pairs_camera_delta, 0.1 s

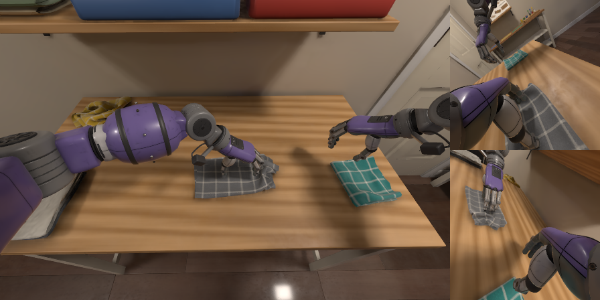R 342 1 528, -1 61 79, -71 -56 42, 54, tips 15 12 124, 21 82 125, 4 82 125, -12 82 121. L 45 65 557, 1 62 78, -100 4 -1, 78, tips 15 0 125, 21 -93 126, 4 -93 125, -12 -94 122. Base. Head 0 52. Camera 1316, 0 -62 -78

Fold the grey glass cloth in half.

R: position x=+0 y=+0 z=+0 grip=-1 thumb thumb_x=+0 thumb_y=-1 thumb_z=+0 index index_x=+0 index_y=+1 index_z=+0 middle middle_x=+0 middle_y=+0 middle_z=-1 ring ring_x=+0 ring_y=-1 ring_z=+1 | L: position x=+0 y=+4 z=+5 grip=+1 thumb thumb_x=+0 thumb_y=+0 thumb_z=+0 index index_x=+0 index_y=+0 index_z=+0 middle middle_x=+0 middle_y=+0 middle_z=+0 ring ring_x=+0 ring_y=+0 ring_z=+0 | base forward=+0 left=+0 turn_left=+0.0
